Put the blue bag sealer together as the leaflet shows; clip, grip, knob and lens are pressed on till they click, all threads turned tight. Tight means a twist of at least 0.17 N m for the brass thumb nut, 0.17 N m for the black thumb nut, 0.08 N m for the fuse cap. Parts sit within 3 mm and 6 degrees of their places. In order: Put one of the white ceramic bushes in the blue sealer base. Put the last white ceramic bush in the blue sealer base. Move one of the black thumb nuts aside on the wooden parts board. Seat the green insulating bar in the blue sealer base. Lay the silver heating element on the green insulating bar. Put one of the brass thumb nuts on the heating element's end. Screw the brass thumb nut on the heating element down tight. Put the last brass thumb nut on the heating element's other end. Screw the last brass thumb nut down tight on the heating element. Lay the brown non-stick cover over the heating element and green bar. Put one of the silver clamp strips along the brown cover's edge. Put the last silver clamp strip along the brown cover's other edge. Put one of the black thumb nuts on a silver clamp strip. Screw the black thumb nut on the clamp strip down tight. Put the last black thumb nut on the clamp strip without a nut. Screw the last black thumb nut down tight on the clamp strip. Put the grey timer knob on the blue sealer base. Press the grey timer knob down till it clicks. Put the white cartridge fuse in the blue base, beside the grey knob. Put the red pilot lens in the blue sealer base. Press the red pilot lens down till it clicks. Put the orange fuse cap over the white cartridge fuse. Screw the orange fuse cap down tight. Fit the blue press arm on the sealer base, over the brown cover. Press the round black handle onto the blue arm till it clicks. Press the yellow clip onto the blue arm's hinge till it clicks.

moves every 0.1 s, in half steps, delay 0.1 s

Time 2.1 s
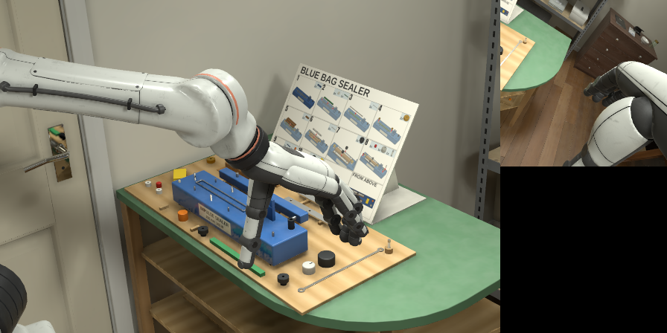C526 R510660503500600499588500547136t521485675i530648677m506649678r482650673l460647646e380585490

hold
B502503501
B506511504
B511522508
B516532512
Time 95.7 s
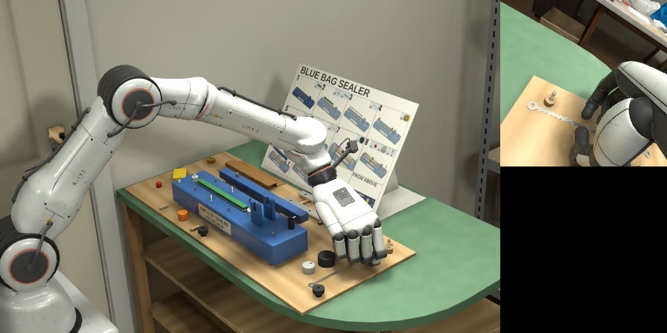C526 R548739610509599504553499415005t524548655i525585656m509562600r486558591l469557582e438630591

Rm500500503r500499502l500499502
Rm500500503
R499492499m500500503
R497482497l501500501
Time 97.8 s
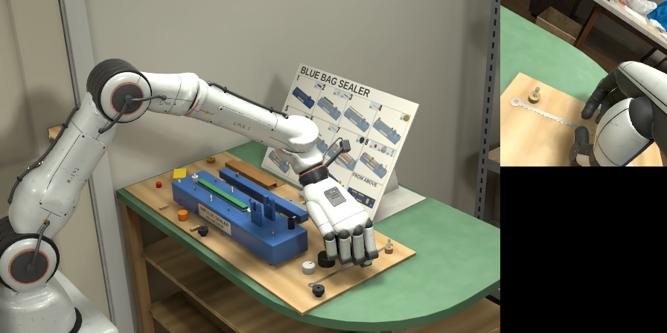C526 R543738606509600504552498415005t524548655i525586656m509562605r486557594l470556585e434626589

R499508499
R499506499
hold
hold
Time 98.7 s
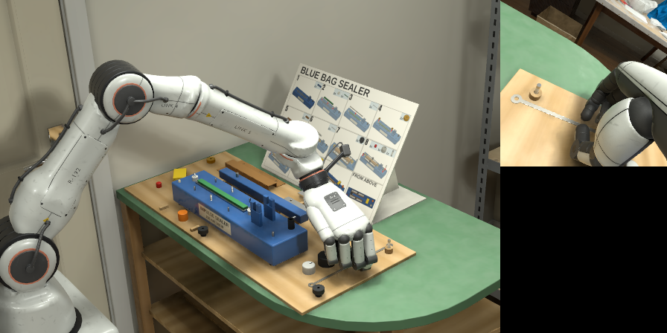C526 R543740606509600504552498415000t525552654i526582657m509562605r486557594l470556585e435626589

Rt500503500i501495500
Rt500503500i500495500
Rt500504500i500496500
R499502499t500499500i500499500
R497502500t500502498i500498498m500500499r500500499l500500499
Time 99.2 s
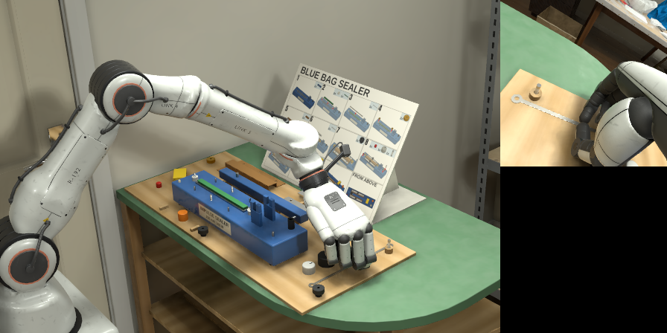C526 R543739606509600504552498415000t524555655i526577657m509562605r486557594l470556585e435626589

Rt501504497i501496497m500500496r500500496l500500496
R497500500i501495497m500499495l501500496
Rm500500495r500500496l501501496
Rm500500495r500500496l501501496
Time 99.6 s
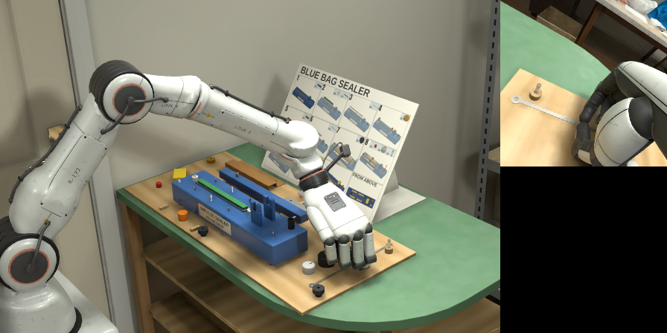C526 R543740606509600504552498415000t524555654i527577656m509562602r486557591l470556581e435626589

Rm500500496r500500496
Rm500500496r500501496l500501497
Rm500500496r500501496l500501497
R499498499m500500496r500501496l500501497
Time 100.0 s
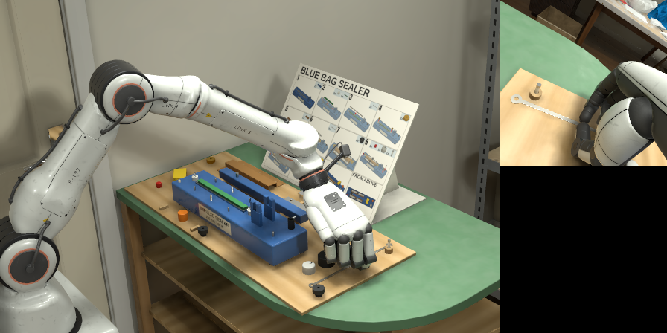C526 R543740606509600504552498415000t524555654i527577656m509562595r486557585l470557577e435626589

R499494499m500500496r499501496l500501497
R499490499
R500484500m500501497r499502498l500501498
R500480500
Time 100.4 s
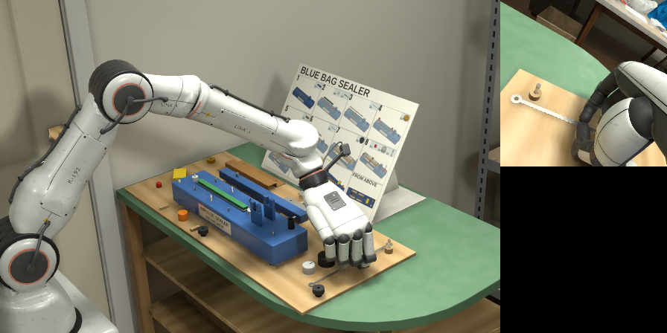C526 R543739606509600504552498415000t524555654i527576656m509562591r486558581l469559573e434626589

R499472499
R499468499m500501499r500502499
R499476499
hold
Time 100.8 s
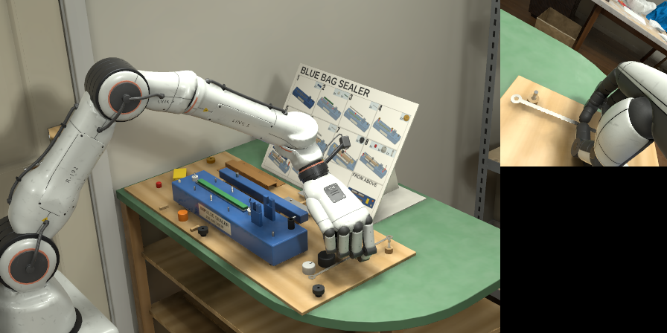C526 R543734606509600504552498415000t524555654i527576656m509563589r486560580l469559572e433625588

hold
hold
R499490499
R497480500500498500500
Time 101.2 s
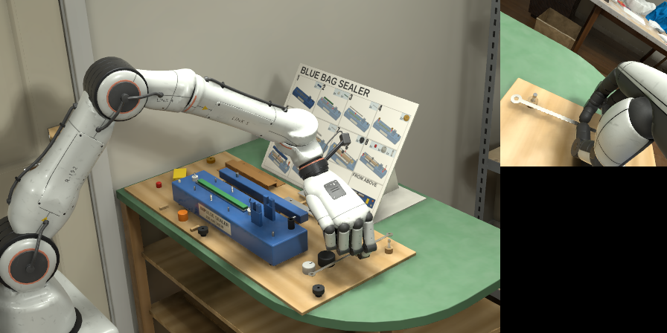C526 R543732606509600504552498415000t524555654i527576656m509564589r486561580l469559572e432624588

R491466505500494500500
R483452511500490500500
R470436520500484500500
R458430529500476500500
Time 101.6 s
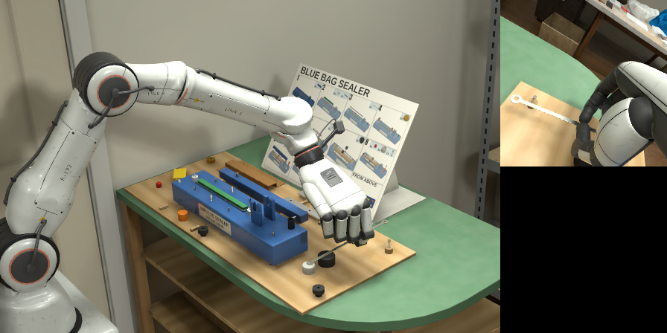C526 R540722609509600504559498419000t524555654i527576656m509564589r486561580l469559572e426619585

R448432538500468500500
R441436545500464500500
R441452545500464500500
R441468545501464501500
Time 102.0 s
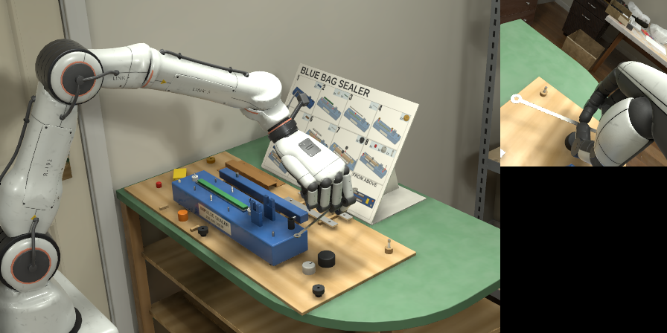C526 R528709618508599506577497437000t524555654i527576656m509564589r486561580l469559572e411612580

R439484547501462501500
R439492547501462501500
R439498547501462501500
R440500544501462501500
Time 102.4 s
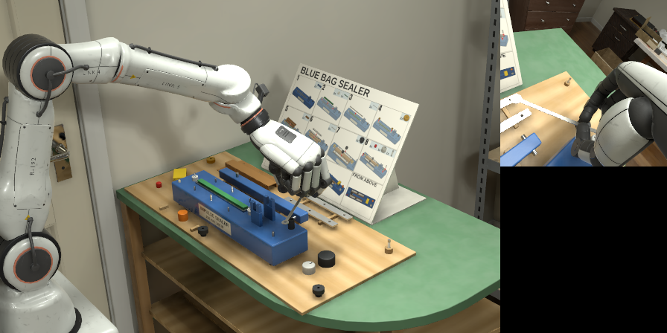C526 R516707627506600507591497458000t524555654i527576656m509564588r486561580l469559572e402609576

R440500544501462501500
R442498544501464501500
R441498545501464501500
R441500545503462503500
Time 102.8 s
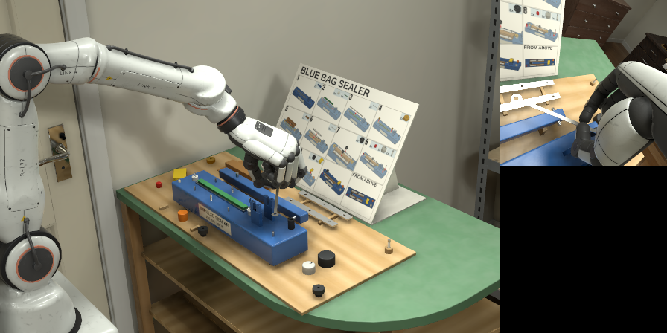C526 R503707637504600508599497485000t524555654i527576656m509564588r486561580l469559572e394606572

R441500545503462503500
R442500547501462501500
R442498547501462501500
R439498547501462501500
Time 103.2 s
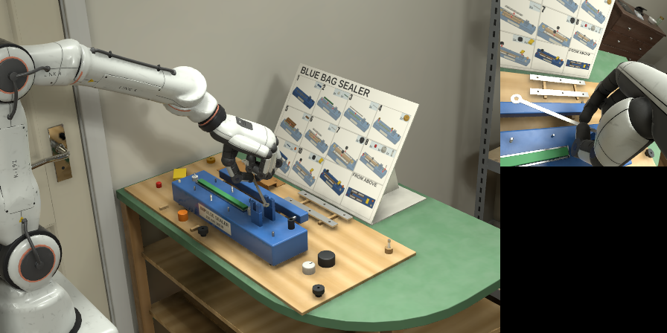C526 R490708647501600509599498513000t524555654i527576656m509564588r486561580l469559572e388606567

R439500547503462503500
R444502545503464503500
R451506541503468503500
R457514536503472503500
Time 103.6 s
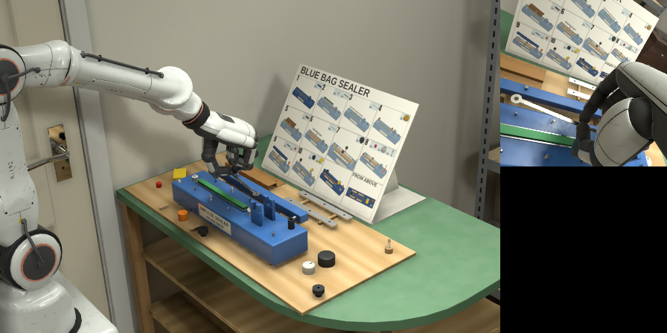C526 R476708658498600509591498542000t524555654i527576656m509564588r486561580l469559572e384605564

R467530526501478501500
R478544515501486501500
R490540507
R497530500
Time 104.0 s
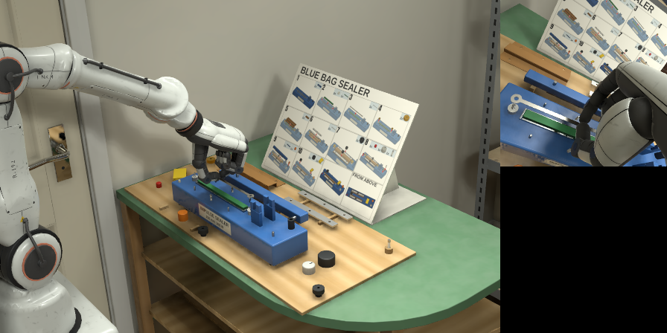C526 R471715662497600508585498552000t524555654i527576656m509564589r486561580l469559572e386605566

R501512499503500500500
hold
hold
R499500499
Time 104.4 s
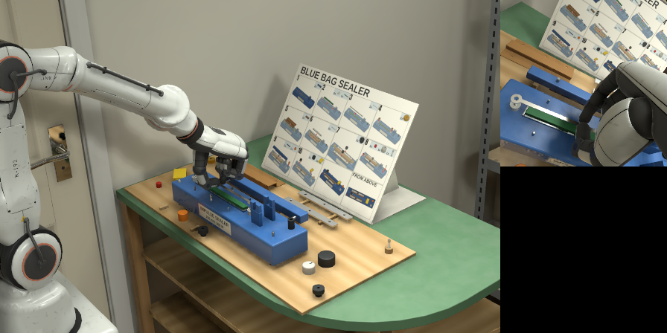C526 R471717663497599510585498552000t524555654i527576656m509564588r486561580l469559572e387606567

hold
hold
R500502497499502501500
R500506497
R500506500499502501500
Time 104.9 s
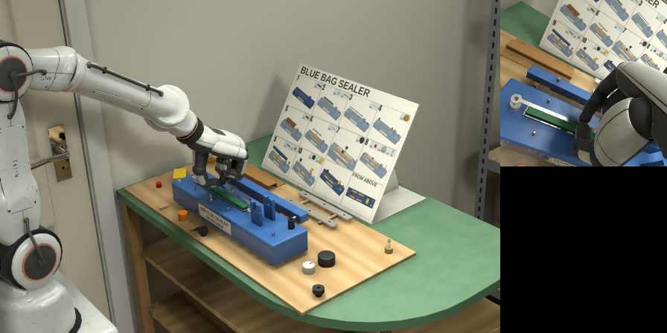C526 R471718662496600509585498552000t524555654i527576656m509564588r486561580l469559572e387606567

R500504500
hold
hold
hold
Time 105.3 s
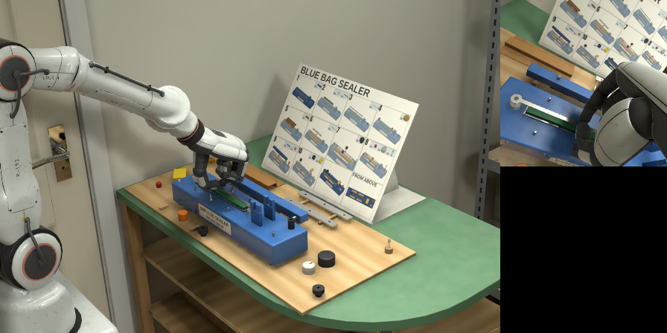C526 R471719663496600508586499551000t524555654i527576656m509564588r486561580l469559572e388606568

R500500497
R500504497
R499506499
R499504499
R499502499
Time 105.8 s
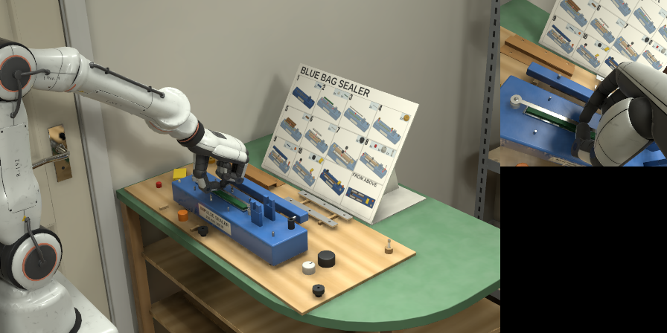C526 R471720663496600509586499551000t524555654i527576656m509564588r486561580l469559572e388606569

R500502497
hold
hold
hold
R499500499499500499500
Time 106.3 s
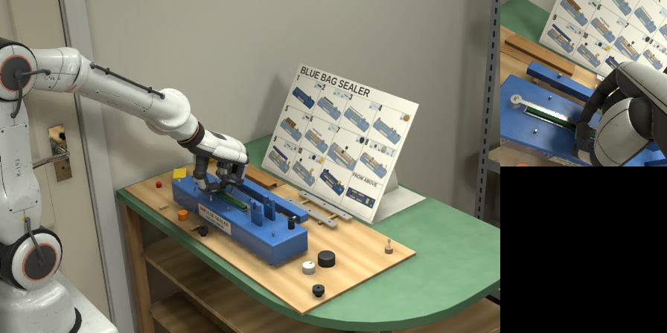C526 R471721662496600509586499551000t524555654i527576656m509564588r486561580l469559572e388606569

R499502499
R499504499
hold
R500502497
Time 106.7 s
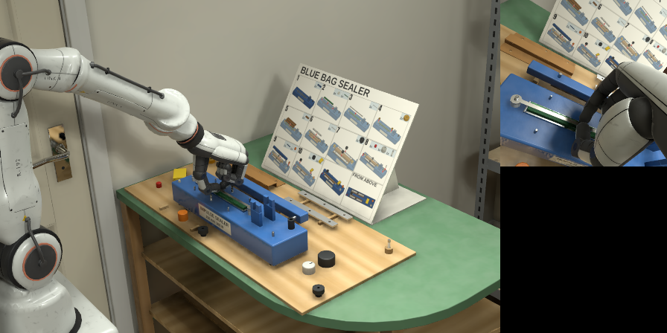C526 R471721662496600508586499551000t524555654i527576656m509564588r486561580l469559572e388606569

hold
hold
hold
Rt500503499i500498499
Rt500499500i500499500
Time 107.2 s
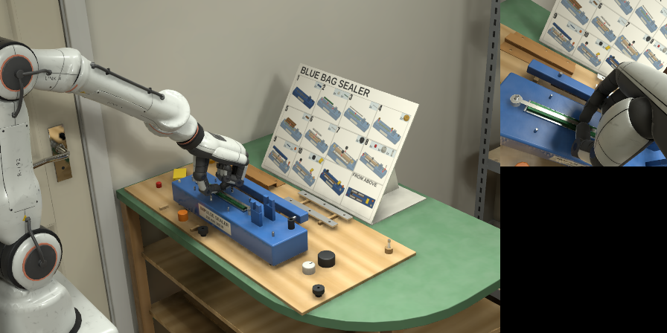C526 R471722662496600508586499551000t524555654i526576656m509564588r486561580l469559572e389606569

Ri500501500
Rt500498500i500502500
Rt500497500i500503500
R500498500t500495500i499506500m500499506r500500504l501498504
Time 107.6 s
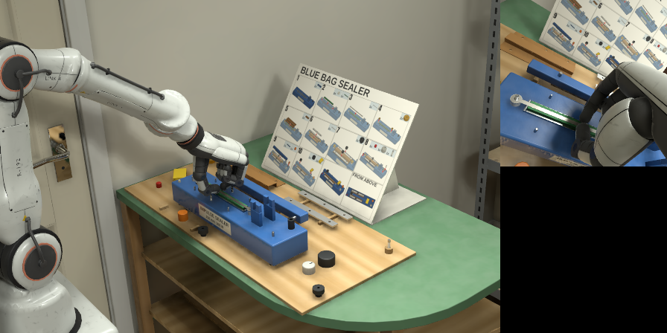C526 R471722662496600508586499551000t524553654i526578657m509564588r486561580l469559572e389606569

Rt500497500i499506500m500499508r500498505l500498504
Ri499504500m499501510r500497510l501498508
Rm499501506l501498506
Rm500501505r500500505l500500504
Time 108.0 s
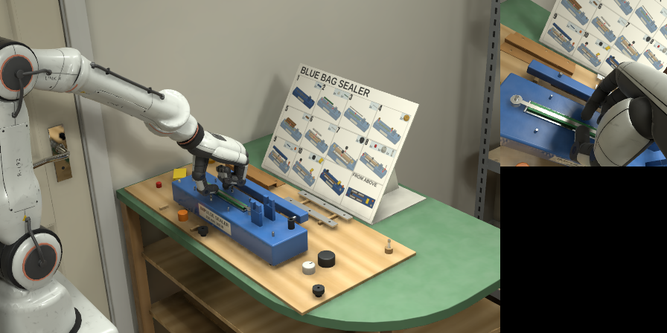C526 R471721663496600508586499551003t524550654i525584656m509563598r486558588l469557579e389606569

R500496497i500501500m500500503r500500503l500500502
R500488497m500500503r500500503l500500503
R499486499m500500503
Ri500499500r500499502
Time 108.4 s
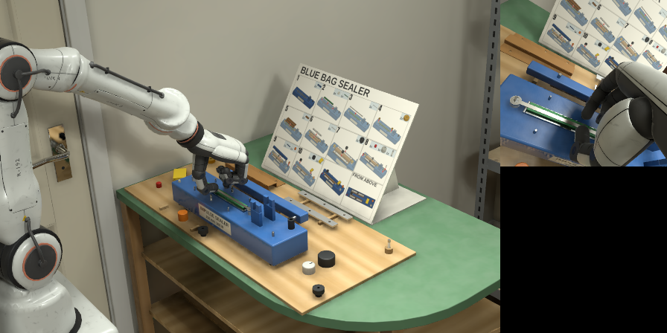C526 R471720662496600508586499551003t524550654i525585657m509563602r486558593l469556583e388606569

Rm500499502l501500501
Rm500499502
hold
R500496497t500494500i499506500
R499492499t500490500i499510500
R498490507500498500500
